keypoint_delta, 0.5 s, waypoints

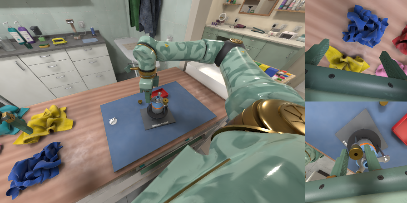R -19 337 355, 0 100 0, 13 0 99, 35. L -462 312 129, 0 100 0, -77 0 -64, 110. Base. Head -40 46. Camera 518, 0 72 70, 100 0 0

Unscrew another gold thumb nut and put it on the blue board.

R500500500456499536545499464 L500500500
